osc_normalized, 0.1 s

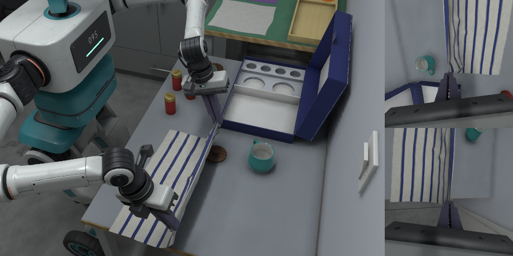R 519 -365 137, 33 15 -93, 94 -11 32, 3. L 526 14 142, 30 1 -96, -95 -9 -30, 3. Base. Camera 717 -773 945, -23 65 -72, 95 32 -1

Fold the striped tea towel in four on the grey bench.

[-0.103, 0.008, -0.051, 0.000, 0.000, 0.000, 0.92, -0.086, 0.007, -0.065, -0.022, -0.005, 0.000, 1.00, 0.000, 0.000, 0.000]
